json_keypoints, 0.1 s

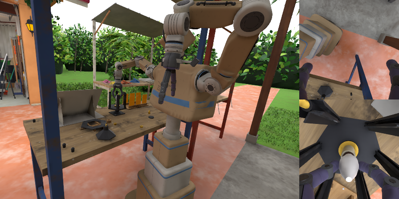R 175 -652 170, 0 0 -100, 77 -64 0, 29, tips 0 -24 146, 0 22 146. L 315 284 410, 0 0 -100, 82 57 0, 126, tips 0 75 146, 0 -74 147. Base. Camera 640 673 515, -52 -82 -24, -85 52 9
{"right": {"points": [174.7, -651.8, 289.7, 155.5, -636.6, 169.7, 193.7, -668.0, 169.8], "thumb": [0.0, -23.9, 145.5], "index": [0.0, 22.1, 145.8]}, "left": {"points": [314.6, 284.0, 529.8, 374.7, 325.8, 409.9, 254.9, 242.1, 409.7], "thumb": [0.0, 75.0, 146.2], "index": [0.0, -74.0, 146.6]}, "base": [0.0, 0.0, 0.000]}

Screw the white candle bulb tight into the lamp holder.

{"right": {"points": [175.1, -652.1, 289.9, 162.0, -629.9, 169.9, 187.3, -674.9, 169.9], "thumb": [0.0, -25.9, 145.5], "index": [0.0, 24.3, 145.8]}, "left": {"points": [314.6, 283.6, 529.9, 374.7, 325.5, 410.1, 255.0, 241.8, 409.8], "thumb": [0.0, 75.0, 146.1]}, "base": [-0.1, -0.1, 0.000]}
